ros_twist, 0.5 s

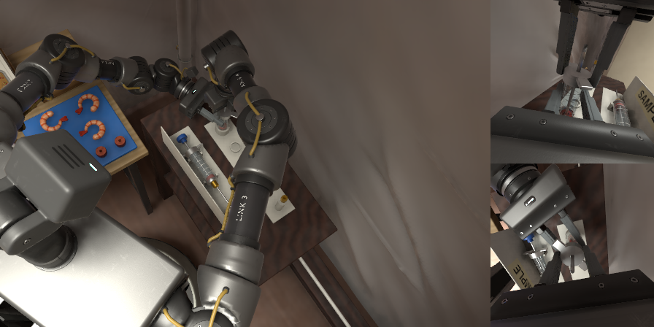R 581 31 132, 0 0 -100, 93 -36 0, 41. L 581 31 91, 1 -99 -10, -100 -1 0, 32. Base. Camera 70 -240 1248, 35 12 -93, 55 -83 10

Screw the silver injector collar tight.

right_twist: {linear: {x: -0.001, y: 0.000, z: 0.000}, angular: {x: 0.00, y: 0.00, z: -2.06}}
right_gripper: {position: 0.031}
left_twist: {linear: {x: 0.000, y: 0.000, z: 0.000}, angular: {x: 0.00, y: 0.00, z: 0.00}}
left_gripper: {position: 0.001}
cmd_vel: {linear: {x: 0.000, y: 0.000}, angular: {z: 0.000}}
